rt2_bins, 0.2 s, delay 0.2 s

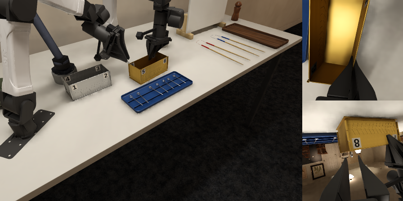R 251 85 91, 89 2 -46, -3 100 -1, 22. L 321 186 55, -7 -14 -99, -88 48 -1, 1. Camera 567 -597 489, -22 73 -64, 96 29 0

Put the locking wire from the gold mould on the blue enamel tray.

0 129 128 126 128 128 128 179 128 128 128 128 128 128 255
